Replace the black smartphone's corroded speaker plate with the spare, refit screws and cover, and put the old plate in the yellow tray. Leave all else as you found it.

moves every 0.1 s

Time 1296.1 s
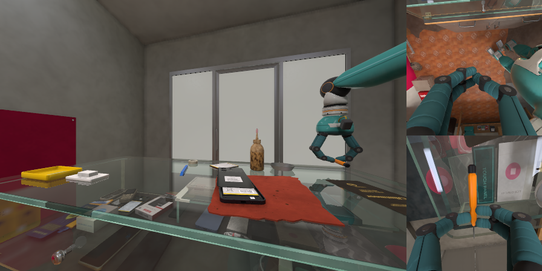C500 R602521358500600500406500535005t500487630i512510630m488509630e618452284 L421474260500600500593500463000t500505644i512496646m488496646e382444202 E478500

R500516500
R500513500
R500509500
R500507500
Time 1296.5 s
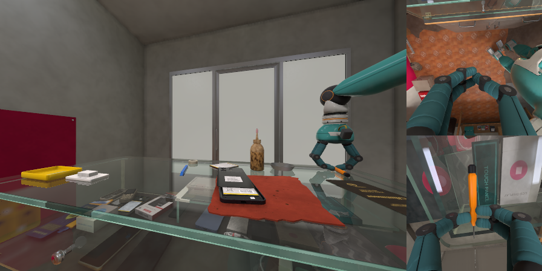C500 R602527358500600500406500535005t500487630i512510630m488509630e618454285 L421474260500600500593500463000t500505644i512496646m488496646e382444202 E478500

Lt500498500
hold
hold
hold
Rt500505497i500496498m500496498
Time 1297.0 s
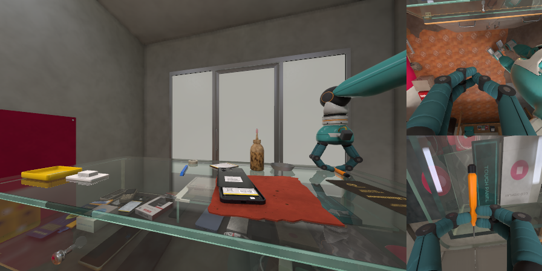C500 R602527358500600500406500535005t500487629i512510630m488509630e618454285 L421474260500600500593500463000t500504645i512496646m488496646e382444202 E478500

Rt500502499i500498499m500499499
Rt500499500i500501500m500501500
Rt500498500i500502500m500502500
Rt500497500i500503500m500503500
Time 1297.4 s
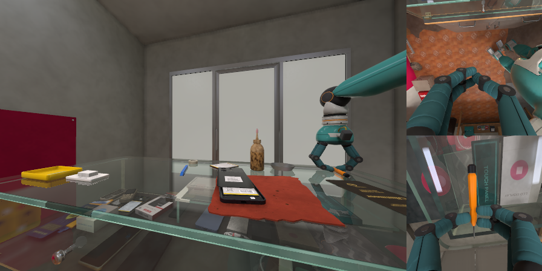C500 R602527358500600500406500535008t500486629i512511630m488511630e618454285 L421474260500600500593500463000t500504645i512496646m488496646e382444202 E478500

Rt500495500i500504500m500504500
Rt500490501i500511500m500511500
Rt500490501i500511500m500512500
Rt500491501i500510500m500511500
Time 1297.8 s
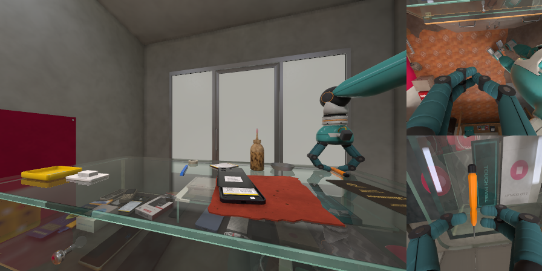C500 R602528358500600500406500535024t500478629i512520630m488520630e618454285 L421474260500600500593500463000t500504645i512496646m488496646e382444202 E478500

Rt500494502i500503501m500503501
Ri500499501m500499501
Rt500500502
Rt500506500i500499500m500499500
